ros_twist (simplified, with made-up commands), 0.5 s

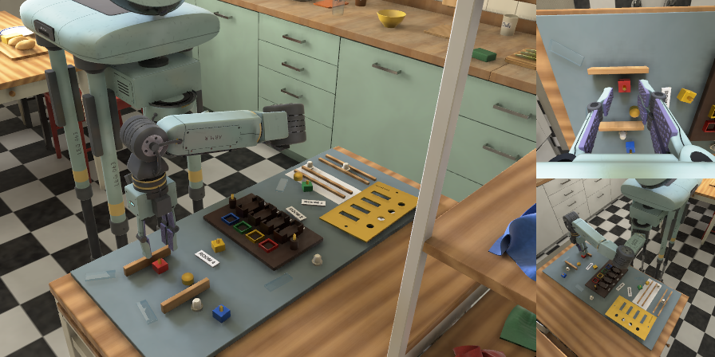R 552 -262 79, 0 1 -100, 2 100 1, 40. Base. Camera 1330 -679 770, -62 58 -53, 67 74 1

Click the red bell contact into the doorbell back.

twist: {linear: {x: 0.001, y: 0.001, z: -0.015}, angular: {x: 0.00, y: 0.00, z: 0.00}}
gripper: {position: 0.040}
cmd_vel: {linear: {x: 0.000, y: 0.000}, angular: {z: 0.000}}
